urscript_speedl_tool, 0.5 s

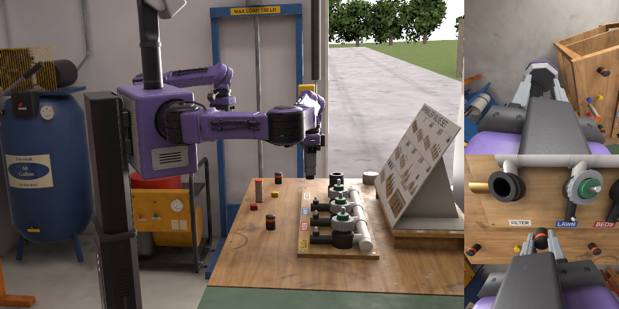R 231 437 1579, 0 100 1, 4 1 -100, 27. L -49 367 2012, 0 100 0, 79 0 -62, 41. Base. Camera 553, -1 23 97, 100 4 0

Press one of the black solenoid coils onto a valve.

speedl(in_tool([0.051, 0.228, -0.048, -0.01, 0.00, 0.20]), a=5) # right
rq_move(254) # right
speedl(in_tool([0.000, 0.000, 0.000, 0.00, 0.00, 0.00]), a=5) # left
rq_move(143) # left
set_base([0.000, 0.000, 0.000])
